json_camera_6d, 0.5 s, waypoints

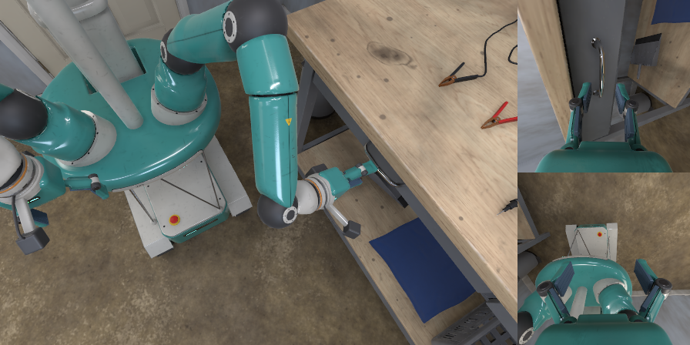R -331 62 503, 1 40 92, -88 43 -18, 96. L 224 4 605, 82 -25 52, -33 54 78, 41. Camera 626, -1 -40 -92
{"right": {"position": [-0.331, 0.062, 0.503], "rotation": [0.470, 0.807, -0.358, -0.883, 0.433, -0.183], "gripper": 0.096}, "left": {"position": [0.224, 0.004, 0.605], "rotation": [0.470, 0.805, -0.362, -0.326, 0.540, 0.776], "gripper": 0.041}}

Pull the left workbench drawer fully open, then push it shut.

{"right": {"position": [-0.331, 0.062, 0.504], "rotation": [0.470, 0.807, -0.358, -0.883, 0.432, -0.183], "gripper": 0.096}, "left": {"position": [0.276, -0.014, 0.633], "rotation": [0.467, 0.807, -0.362, -0.327, 0.538, 0.777], "gripper": 0.041}}
